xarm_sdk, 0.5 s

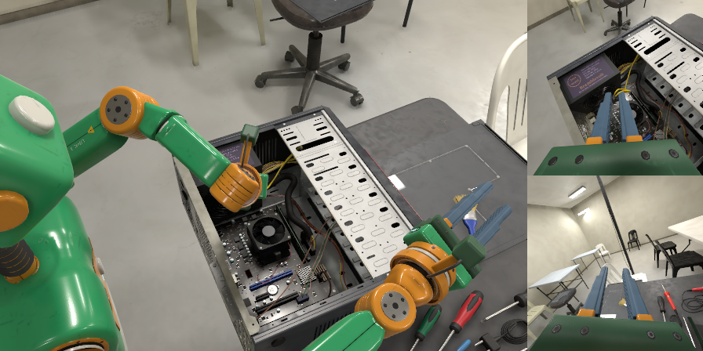R 632 -220 397, 96 27 -4, 23 -86 -45, 27. L 428 100 201, 35 56 -75, 84 -55 -2, 12. Camera 198 -420 908, 28 57 -77, 89 -45 0
right.set_servo_cartesian([632.1, -220.0, 396.7, -95.4, -63.0, -69.2])
right.set_gripper_position(285)
left.set_servo_cartesian([428.2, 100.0, 201.5, -178.2, -41.2, 55.5])
left.set_gripper_position(128)

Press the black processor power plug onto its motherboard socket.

right.set_servo_cartesian([632.3, -220.0, 396.7, -95.6, -63.1, -69.1])
left.set_servo_cartesian([416.0, 98.6, 182.2, -179.3, -39.0, 66.1])
left.set_gripper_position(97)
